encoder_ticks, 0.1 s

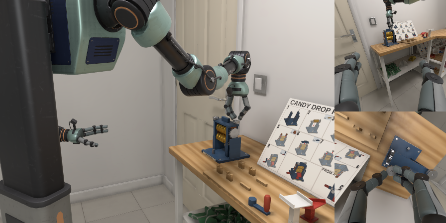R joints 42 11 63 8 -105 -89, 616 -332 1039, 0 0 -100, 11 99 0, 11, tips 0 -15 145, 12 13 146, -12 13 146. L joints -12 24 64 -54 79 132, 373 226 931, 44 -90 -2, -88 -43 -19, 126, tips 0 75 145, 12 -74 147, -12 -74 147. Torso joints 886. Base. Camera -523 -693 1339, 83 51 -23, 52 -85 -2
2526,2174,2761,2144,853,1036,11,0,-15,145,12,13,146,-12,13,146,1910,2321,2771,1438,2945,3552,126,0,75,145,12,-74,147,-12,-74,147,886,0,0,2048

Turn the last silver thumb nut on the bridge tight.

2528,2172,2754,2139,860,810,11,0,-14,145,12,13,146,-12,13,147,1910,2321,2771,1438,2945,3552,126,0,75,145,12,-74,147,-12,-74,147,886,0,0,2048
